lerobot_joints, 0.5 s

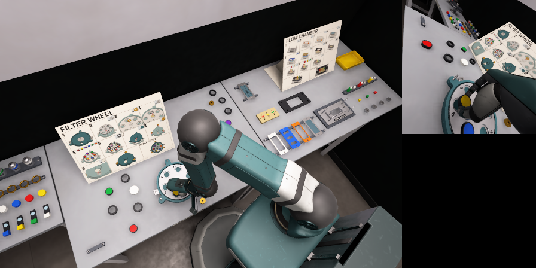R joints -24 65 131 -53 0, 394 166 904, 0 0 -100, 91 41 0, 16, tips 15 25 124, 15 67 125, 7 45 62. Torso joints 870. Base. Camera 178 338 1943, 31 -37 -88, -65 -75 9
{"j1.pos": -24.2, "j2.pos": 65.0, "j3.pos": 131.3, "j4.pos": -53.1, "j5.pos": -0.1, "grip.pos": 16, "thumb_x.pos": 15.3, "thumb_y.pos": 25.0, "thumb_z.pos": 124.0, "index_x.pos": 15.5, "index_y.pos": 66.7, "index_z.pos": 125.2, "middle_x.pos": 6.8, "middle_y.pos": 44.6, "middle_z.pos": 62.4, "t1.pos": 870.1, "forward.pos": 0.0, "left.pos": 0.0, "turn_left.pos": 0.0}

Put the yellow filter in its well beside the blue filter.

{"j1.pos": -24.2, "j2.pos": 68.9, "j3.pos": 128.4, "j4.pos": -54.0, "j5.pos": 0.0, "grip.pos": 1, "thumb_x.pos": 15.3, "thumb_y.pos": 27.0, "thumb_z.pos": 124.0, "index_x.pos": 15.5, "index_y.pos": 64.7, "index_z.pos": 125.2, "middle_x.pos": 6.8, "middle_y.pos": 44.6, "middle_z.pos": 62.3, "t1.pos": 870.1, "forward.pos": 0.0, "left.pos": 0.0, "turn_left.pos": 0.0}
